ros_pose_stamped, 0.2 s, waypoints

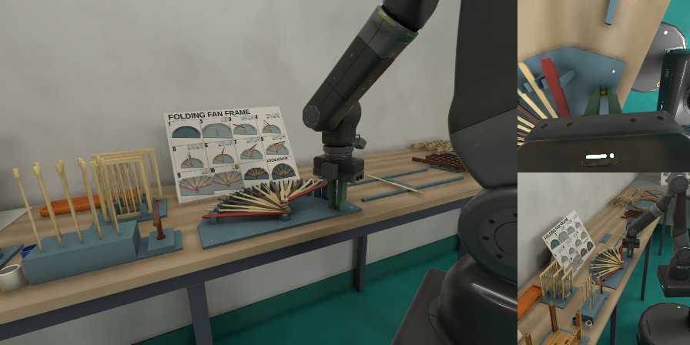R 371 -101 14, 0 0 -100, -100 7 0, 13. Base. Camera 97 425 266, 70 -67 -27, -70 -71 -6
pose: {position: {x: 0.3708, y: -0.1009, z: 0.0138}, orientation: {x: 0.683, y: -0.730, z: -0.001, w: 0.001}}
gripper: {position: 0.0134}
base: {forward: 0.0000, left: 0.0000, turn_left: 0.000}

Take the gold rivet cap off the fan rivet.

pose: {position: {x: 0.3709, y: -0.1008, z: 0.0140}, orientation: {x: 0.683, y: -0.731, z: -0.001, w: 0.001}}
gripper: {position: 0.0267}
